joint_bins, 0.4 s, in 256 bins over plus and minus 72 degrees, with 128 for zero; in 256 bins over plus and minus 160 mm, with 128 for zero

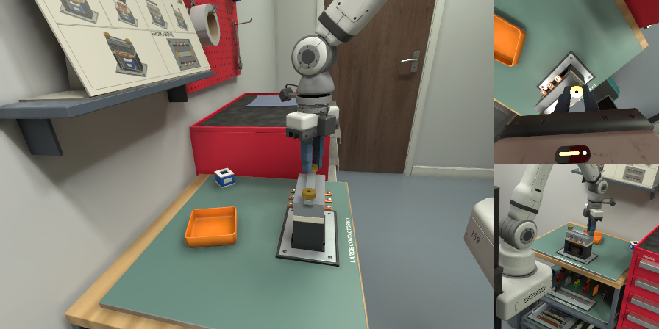R joints 12 16 121 0 43 -156, 476 -86 955, -1 0 -100, -58 -81 0, 23. Torso joints 483. Base. Camera 429 458 1199, 31 -86 -40, -95 -31 -7

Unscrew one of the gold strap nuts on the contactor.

128 128 128 128 128 130 82 128 128 128 128
